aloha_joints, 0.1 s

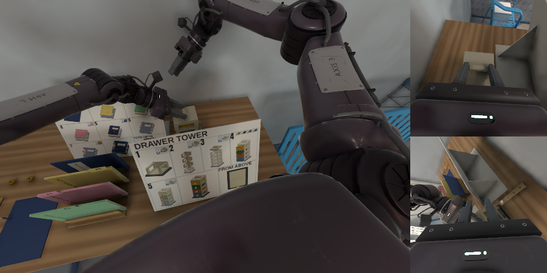R joints 105 35 -110 53 -62 58 -84, 652 -183 298, 4 72 -69, 49 -62 -62, 28. L joints 96 12 -111 72 -25 40 -112, 529 -152 209, -20 -74 -64, -97 26 0, 43. Torso joints 750. Base. Camera 120 -35 649, 49 -26 -83, -47 -88 0
[1.675, 0.204, -1.942, 1.261, -0.445, 0.705, -1.947, 0.39, 1.833, 0.610, -1.917, 0.925, -1.074, 1.010, -1.473, 0.26, 0.750, 0.000, 0.000, 0.000]

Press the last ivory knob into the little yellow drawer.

[1.672, 0.198, -1.948, 1.257, -0.447, 0.702, -1.949, 0.30, 1.836, 0.555, -2.007, 0.870, -0.971, 1.096, -1.649, 0.25, 0.750, 0.000, 0.000, 0.000]
